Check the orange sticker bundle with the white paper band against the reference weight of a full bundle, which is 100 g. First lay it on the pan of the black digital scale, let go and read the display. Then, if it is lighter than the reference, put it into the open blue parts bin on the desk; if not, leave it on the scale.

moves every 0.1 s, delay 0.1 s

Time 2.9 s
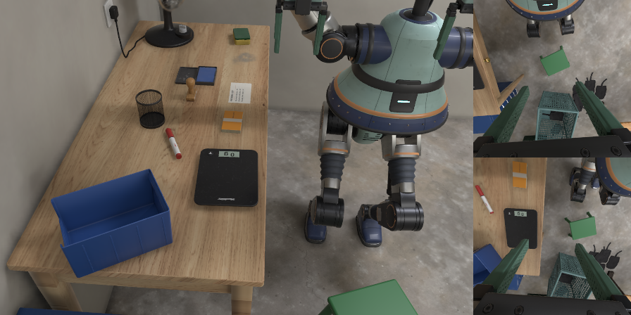C543 R540621471500600499600500493080e527589535 L625615452500600500600500493080e680579492

hold
R498504503500501500500
R494510507500502500500e488510505
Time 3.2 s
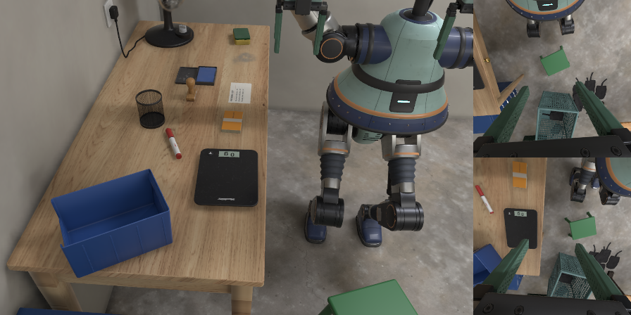C543 R540622471500600500600500493080e527589536 L625615452500600500600500493080e680579492

R490517512500507500500
R486523516500514500500
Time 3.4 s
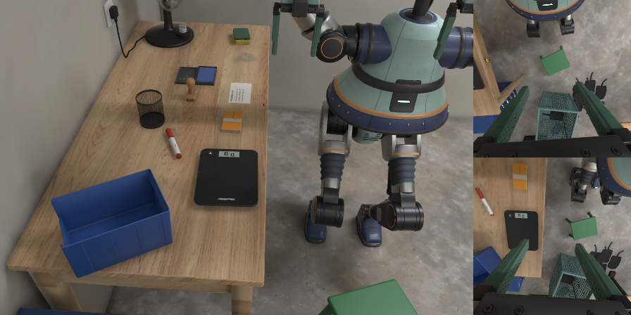C543 R538625474500600500599500488080e523592538 L625615452500600500600500493080e680579492

R485524517499521500500
R486523516499526500500
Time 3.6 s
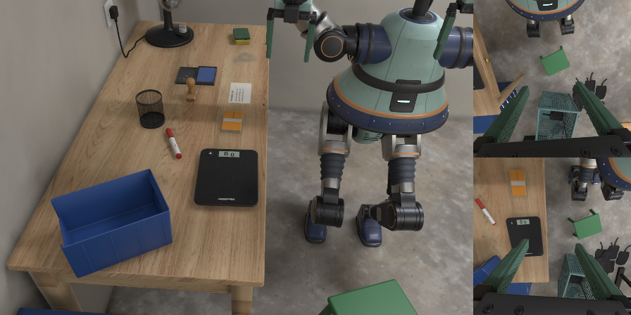C543 R535631477500600499596500473080e520597543 L625615452500600500600500493080e680579492

R488520514500528501500
R489517513500528501500e502505519
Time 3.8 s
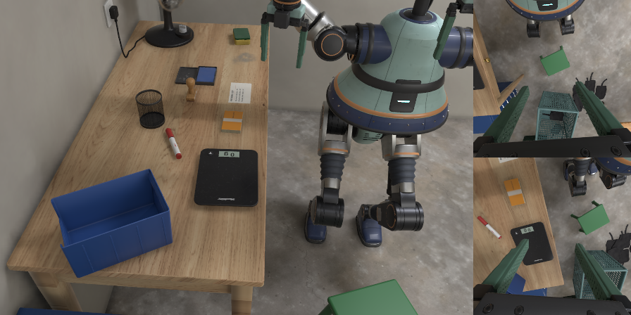C543 R532635481499600498588500453080e519599547 L625615452500600500600500493080e680579492

R490516513500528501500e505503519
R490517512500528501500e505502518
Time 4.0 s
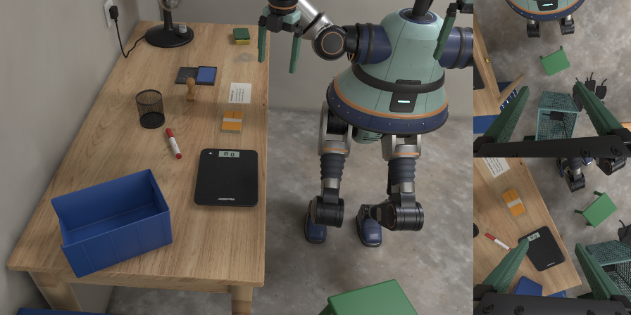C543 R530639484498600498576500435080e520600552 L625615452500600500600500493080e680579492

R489517512500528500500e501506516
R489516512500528501500e502506516
